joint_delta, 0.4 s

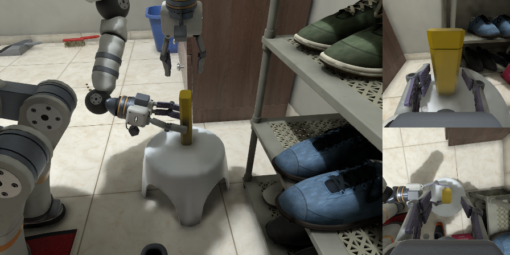R joints 143 -14 62 74 -72 -49 0, 449 175 399, 3 26 -97, 99 -12 0, 66. L joints 88 34 47 94 -50 89 -42, 438 178 238, 96 -12 -26, -13 -99 0, 70. Torso joints 91. Camera 408 -433 636, 8 82 -57, 99 -10 -1

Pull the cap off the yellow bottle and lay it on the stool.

R441492464472464534497500 L532507507515561428490470 T499
